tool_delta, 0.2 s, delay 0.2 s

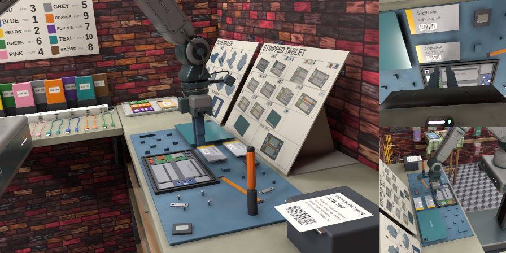R 2 298 910, 0 100 0, 25 0 -97, 15. Base. Camera 359, -2 28 96, 100 8 0

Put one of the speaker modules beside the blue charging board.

R564562499500500499527
